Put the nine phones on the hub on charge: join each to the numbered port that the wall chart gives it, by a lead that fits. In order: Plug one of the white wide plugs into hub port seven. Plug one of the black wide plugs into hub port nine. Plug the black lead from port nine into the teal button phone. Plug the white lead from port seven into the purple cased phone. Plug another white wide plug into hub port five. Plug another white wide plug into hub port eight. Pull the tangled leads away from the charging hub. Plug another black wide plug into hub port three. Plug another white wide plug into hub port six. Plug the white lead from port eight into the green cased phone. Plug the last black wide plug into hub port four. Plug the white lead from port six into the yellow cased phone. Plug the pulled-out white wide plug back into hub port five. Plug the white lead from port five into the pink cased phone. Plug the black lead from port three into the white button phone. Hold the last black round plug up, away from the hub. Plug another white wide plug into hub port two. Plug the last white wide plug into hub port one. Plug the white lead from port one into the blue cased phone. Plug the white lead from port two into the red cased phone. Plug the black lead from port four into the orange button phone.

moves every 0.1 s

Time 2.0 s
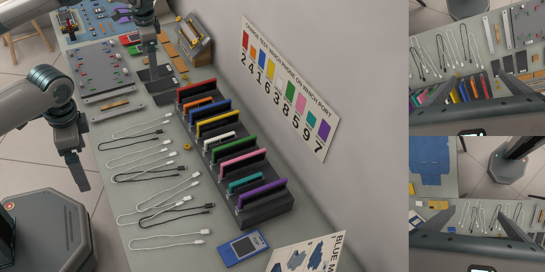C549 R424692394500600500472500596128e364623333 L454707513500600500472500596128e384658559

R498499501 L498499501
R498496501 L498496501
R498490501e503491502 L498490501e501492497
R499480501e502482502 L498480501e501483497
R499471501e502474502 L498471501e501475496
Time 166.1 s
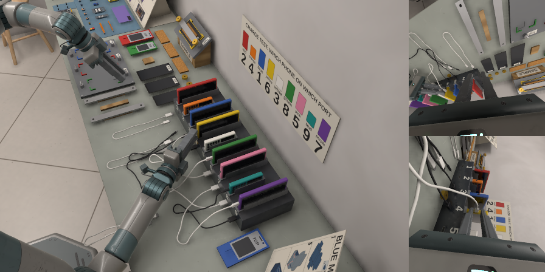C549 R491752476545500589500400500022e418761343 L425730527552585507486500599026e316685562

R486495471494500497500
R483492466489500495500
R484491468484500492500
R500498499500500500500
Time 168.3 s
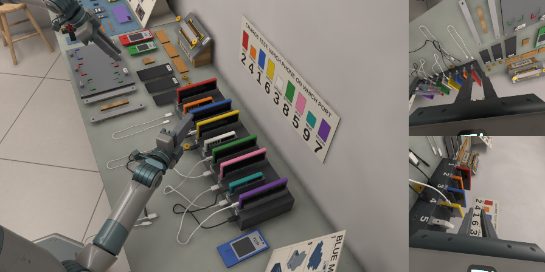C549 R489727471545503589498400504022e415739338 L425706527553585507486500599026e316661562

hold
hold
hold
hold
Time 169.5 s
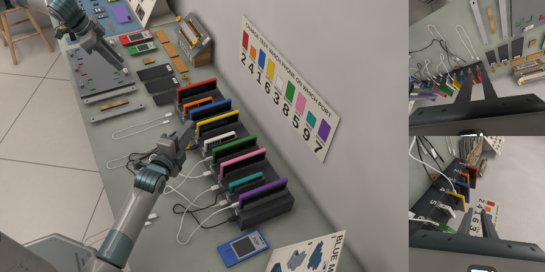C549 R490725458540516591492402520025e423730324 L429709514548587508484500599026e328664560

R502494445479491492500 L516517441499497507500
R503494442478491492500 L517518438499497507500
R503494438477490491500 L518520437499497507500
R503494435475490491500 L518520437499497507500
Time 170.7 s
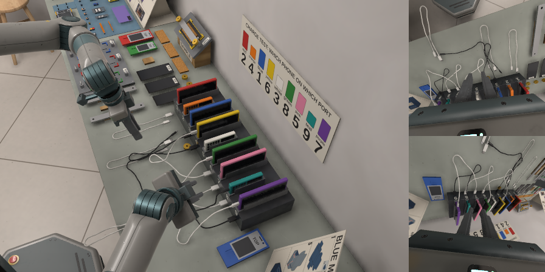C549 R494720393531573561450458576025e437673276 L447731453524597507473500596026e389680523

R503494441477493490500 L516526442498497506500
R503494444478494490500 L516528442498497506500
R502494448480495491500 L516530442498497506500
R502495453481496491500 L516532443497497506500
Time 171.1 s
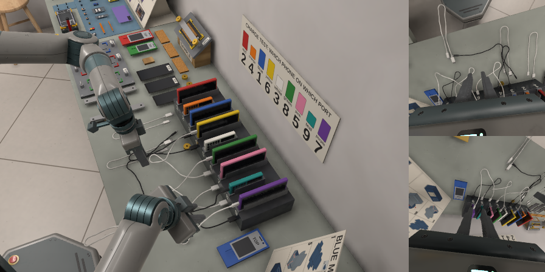C549 R495718374536582545441483579025e433665269 L453741434516598506469499595026e400683506

R502495460484496492500 L515534446497497505500
R501496467487497493500 L514535450497498504500e514520448
R500496477491498495500 L511535457498498504500
L509535463498498503500
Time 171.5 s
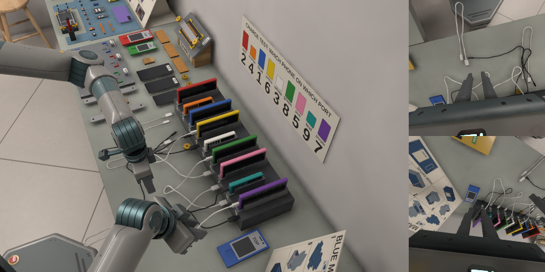C549 R496717364541585534438498578025e430661265 L458753417510599504466499594026e406689488

R499498496 L507533472
L505531480499499501500
L503527488
L501522494499500500500
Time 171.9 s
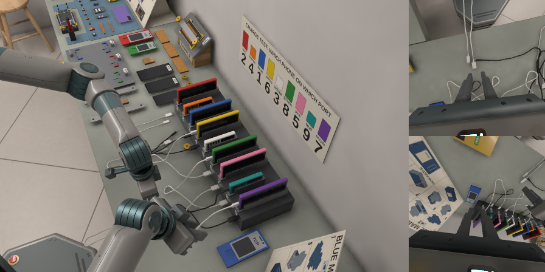C549 R496717363541585533438499578025e430661265 L460763410508600504465499594026e406693479

L500514497
hold
L499502500
hold
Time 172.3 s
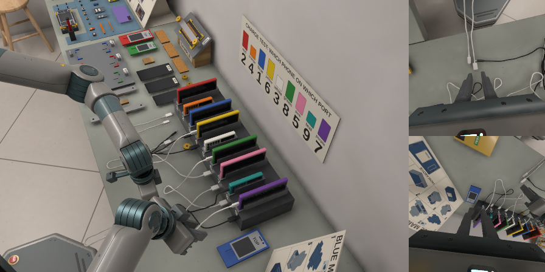C549 R496717363541585533438499578025e430661265 L460766410508600503465500594026e406695478

hold
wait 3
R498499502 L498499502
L498499503
hold
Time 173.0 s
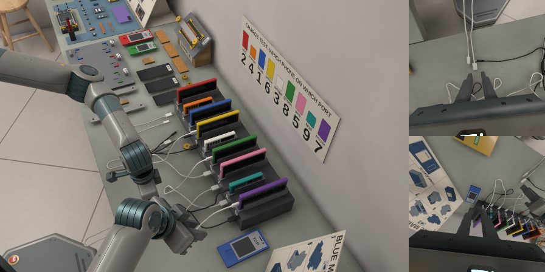C549 R496717363541585533438499578025e430661265 L460766410508600503465500594026e406695478

R498498502
hold
R498498501
hold
L499500500500500499500
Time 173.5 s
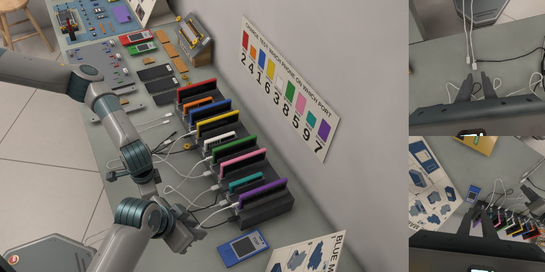C549 R496717364541585533438499578025e430661265 L460766410508600503465500594026e406695478

L498503499503500493500
L498508498505501486500e495510500
L497513496507501481500e492515499
L497517496507501479500
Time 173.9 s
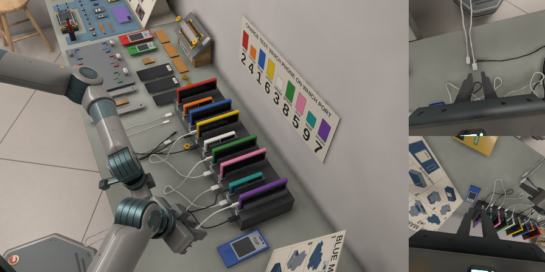C549 R496717364541585533438499578025e430661265 L460769410523597509466500594026e404698479

L498519496506501481500
L498521497505501484500
L498519498504501489500
L498516499
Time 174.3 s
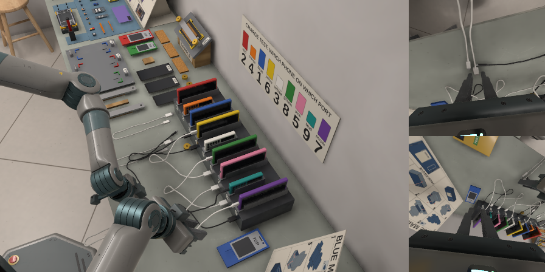C549 R496717364541585533438499578025e430661265 L459776409539591514467500594026e401703478

L495510498
L492505498
L492501498
L494501499
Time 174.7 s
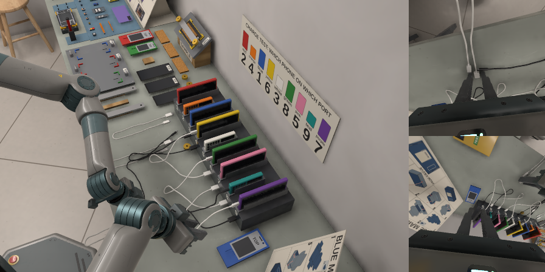C549 R496717364541585533438499578025e430661265 L458778408540590514467500594026e400704477

L496501499
hold
hold
L498499500500500500474
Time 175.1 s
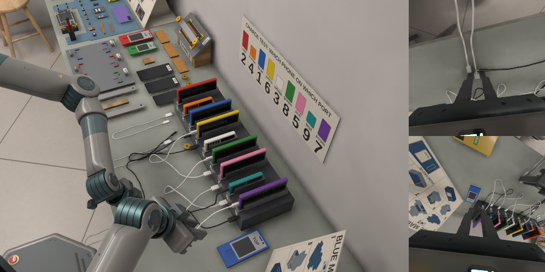C549 R496717364541585533438499578025e430661265 L457779408540590514467500594026e400705477

hold
hold
hold
hold
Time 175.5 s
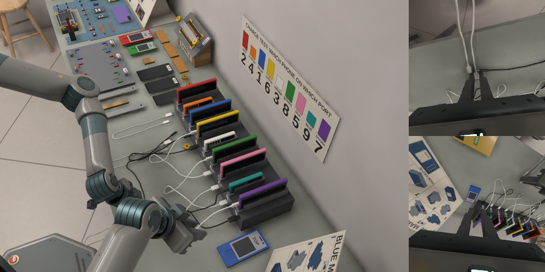C549 R496717364541585533438499578025e430661265 L457779408540590514467500594015e400705477

hold
L496493502
L493486505
L487478510
L480474518
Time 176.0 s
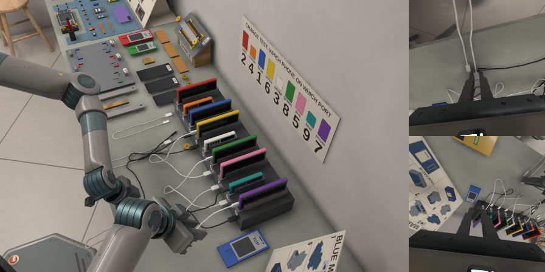C549 R496717364541585534438499578025e430661265 L455775409540590514467500594015e401703479

L471474526e493495532
L465476533e489495539
L460481539e492485544
L458485542e491482546
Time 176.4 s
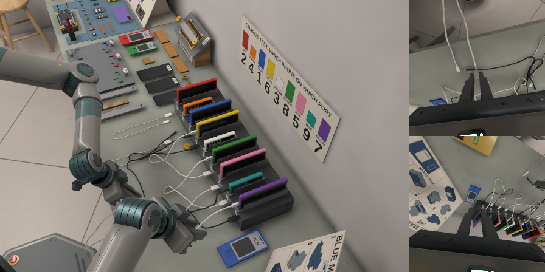C549 R496717364541585534438499578025e430661265 L445767418541590514467501594015e398701492

L458487544
L459489546
L464487549
L470486552
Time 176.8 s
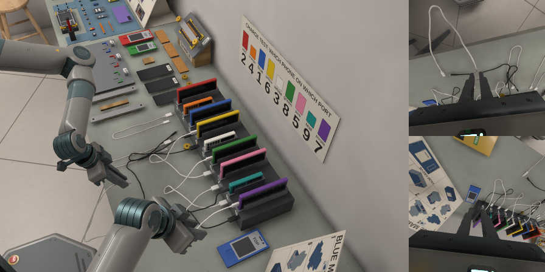C549 R496717364541585534438499578025e430661265 L432763433541590514467500594015e392696508

L481482554
L493480555
L508477552
L521475547
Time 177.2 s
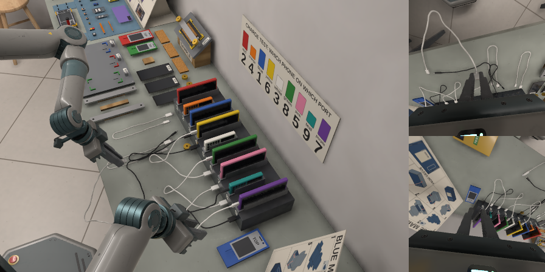C549 R496717364541585534438499578025e430661265 L429757451541590514467500594015e384688524

L533474539
L542473530
L548474518
L552475508
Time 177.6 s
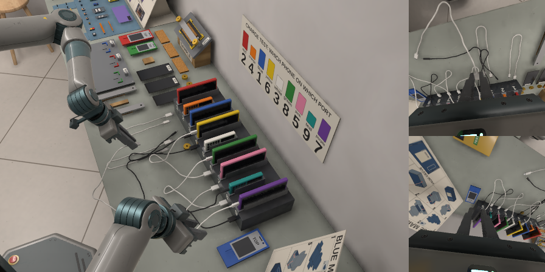C549 R496717364541585533438499578025e430661265 L442749462540591514467500594015e383678530

L555477500500500499500
L556478495500499498500
L557481491501498496500
L557486489502497494500
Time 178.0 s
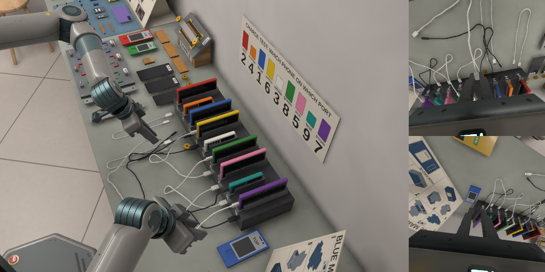C549 R496717364541585533438499578025e430661265 L461742461541590515466500594015e392672524

L555498487503496492500
L550512486503495491500
L538530489503496493500e514526467
L527544494502497494500e506532473
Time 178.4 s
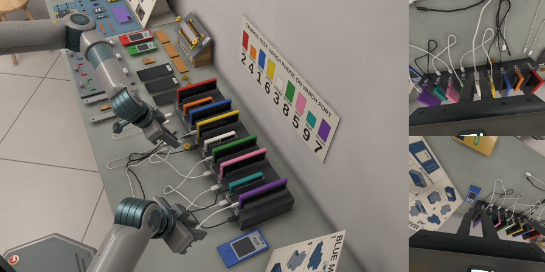C549 R496717364541585533438499578025e430661265 L478745456546586520461499592015e399674513

L517553499e500534480
L510556503e497533483
L509553504
L511546506
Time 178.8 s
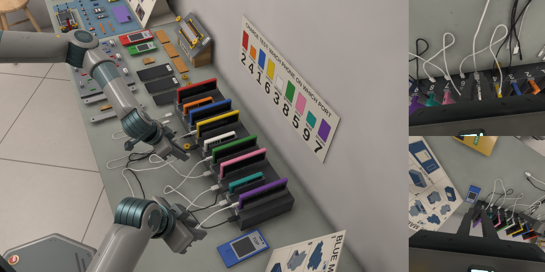C549 R496717364541585533438499578025e430661265 L484762456549585522460500592015e399685507

L514536507
L515526508
L515515508
L512508507
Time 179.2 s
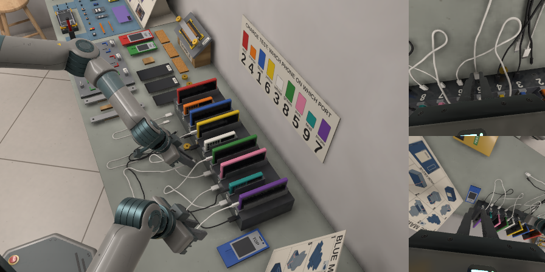C549 R496717364541585533438499578025e430661265 L489772459549585522460500592015e399689502

L507502504
L503500503
hold
hold
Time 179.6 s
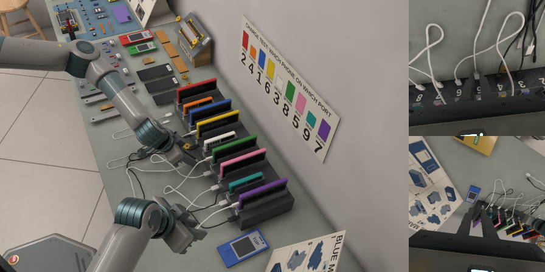C549 R496717364541585533438499578025e430661265 L491773460549585521460500592015e400689502

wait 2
L501499502
L503499503
L504499503
L504499503
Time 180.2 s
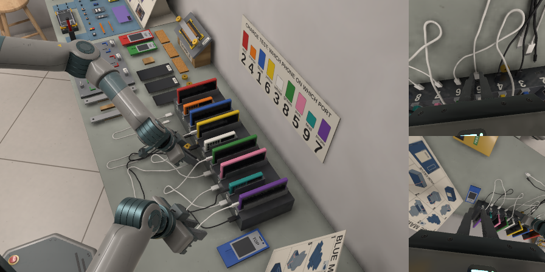C549 R496717364541585533438499578025e430661265 L492773460549585521460500592015e400689501

L504499503
L504499503
L504499503
L504499503
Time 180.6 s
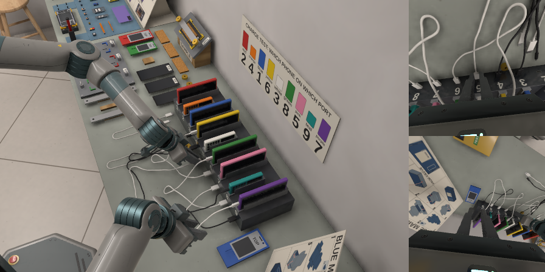C549 R496717364541585533438499578025e430661265 L494773461549585521460500592015e401689500

L504498502
L505499503
hold
hold
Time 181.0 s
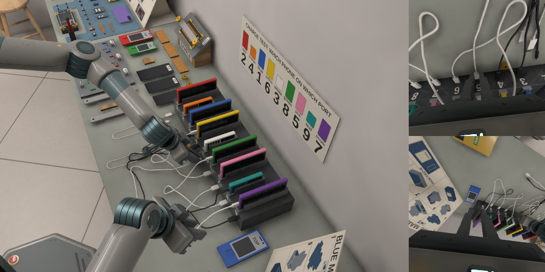C549 R496717364541585533438499578025e430661265 L495773461548585521460500592015e401688500

hold
L505499503
L506499503
L508499504
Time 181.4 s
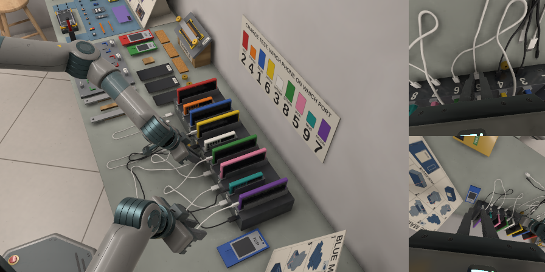C549 R496717364541585533438499578025e430661265 L495773462548585521460500592015e401688499

L509499504
hold
L505499503
L502499501
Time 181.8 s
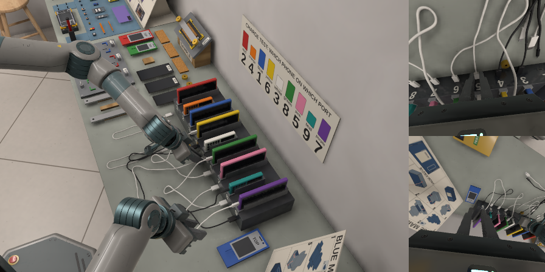C549 R496717364541585533438499578025e430661265 L496773462548585521460499592015e402688499

L499499500
L498499500
L497499499
hold
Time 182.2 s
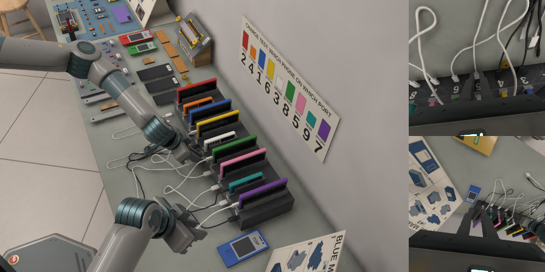C549 R496717364541585533438499578025e430661265 L496773462549585522460500592015e401688499

hold
hold
R492502505499507501496 L498499499
R487506511499514502500 L499499500500501500511
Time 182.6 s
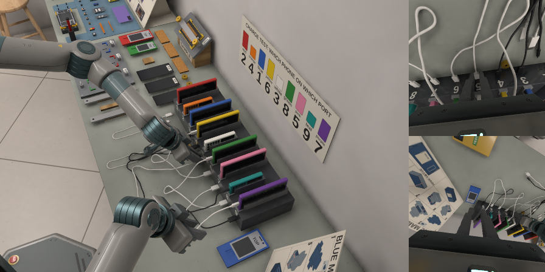C549 R495718364542585532441499580021e430661265 L496773462549584522460500592015e401688500

R482509516499520502500
R480510518498523502500 L498498500
R479511519498524502500 L494491499
R478512519498525503500 L489483497
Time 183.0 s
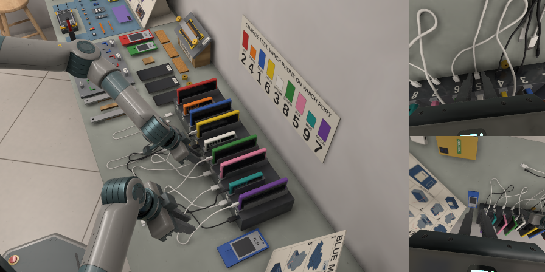C549 R489722370546587519463499593021e437667274 L495772462549584521461500592026e401688500

R476513520499527503500 L484472494
R474514522499529503500 L479464492
R472516524499532504500 L474455489
R470518526500534504500e529526564 L470450489
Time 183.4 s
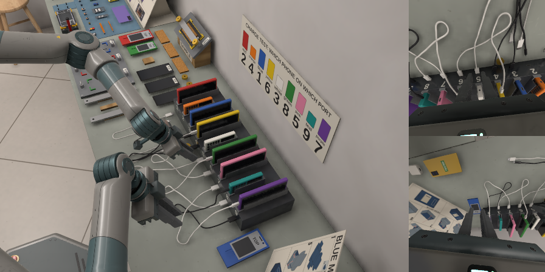C549 R481727377546589503496499600021e446677289 L489760459550584521461500592026e401683505

R468521528500537505500e530515567 L466447493
R466522529500539504500e530503568 L461449500500501501500e492478527
R466523529501540504500e527497568 L457456514500502501500e482480536
R466524529501539504500e523494564 L455465528500504501500
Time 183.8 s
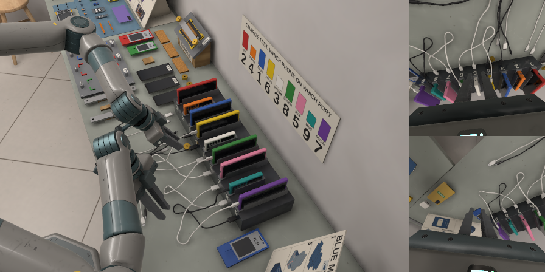C549 R470735387538591485539499592021e456680311 L477744459550584520463500593026e398676514

R467525528502538504500e517496557 L454473540500505501500
R469525526502536504500e513496550 L454479545500506501500
R471525523503533503500e509496543 L455482548500506501500
R474525521503530503500e508493537 L455484549500506501500
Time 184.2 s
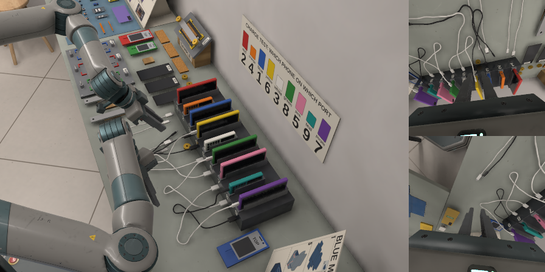C549 R461744395526593474572499569021e461679329 L462737474551584517469500595026e385670532

R476525520503528503500e506493533 L455486550500506501500
R478526519503526502500e506490530 L456487551500507500500
R479529518503525502500e504492528 L457488551500507500500
R480532516503523501500e501501524 L458490550500506500500
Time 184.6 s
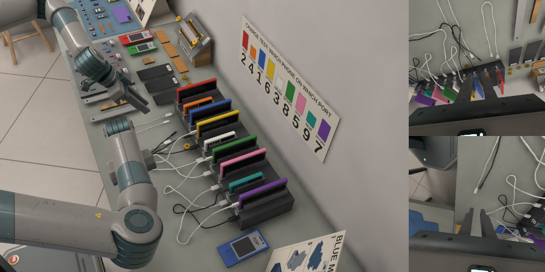C549 R454753402515594470590500544021e463676339 L448733491552584513476500597026e365664548

R483532513503519501500e497511517 L461491547500506501500
R486532510503514501500 L465491543500505501500
R491527505502509501500 L469492538500505501500
R495522503501505500500 L473493533500504500500
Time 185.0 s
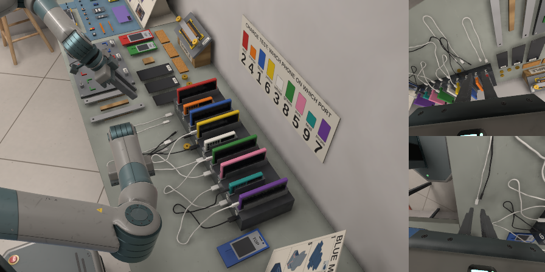C549 R449763405509595470596500529021e462681344 L437731506552585509482500598026e344659557

R498513500 L478495527500504500500
R499506500 L482495522
R499502499501500500500 L488497513500502500500
L493498506
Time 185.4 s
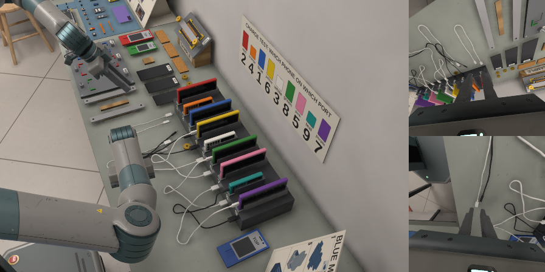C549 R449766405509595470596499528021e461683345 L431730513553585508485500599026e332657561

hold
R500499499
hold
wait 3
R500499497 L500498497
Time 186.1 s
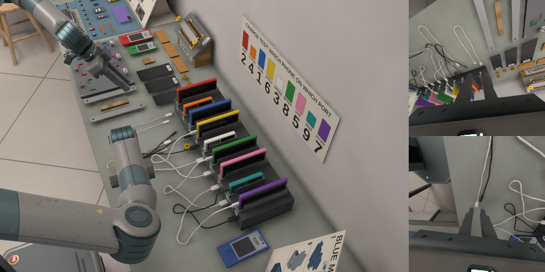C549 R449766406509595471596499528021e461683344 L431730514553585508486500599026e331657561

hold
hold
L500499498
R500500499
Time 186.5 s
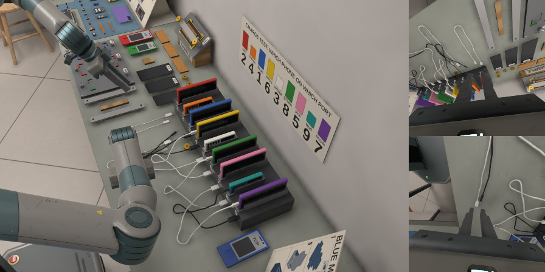C549 R450766405509595471596499528021e461683344 L431730513553585508486500599026e331657561

hold
hold
R499502497493501498497
R499504494486501496500e500498535
R500507493480501494500e500492550
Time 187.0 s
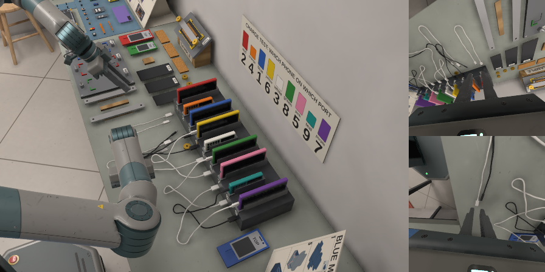C549 R449767404511592462596500528018e461683348 L431730513553585508486500599026e331657561

R501508492478501494500e498490556
R501510492478502493500e494492558
R501513491478502494500e490496557
R501515492481501494500e487501554
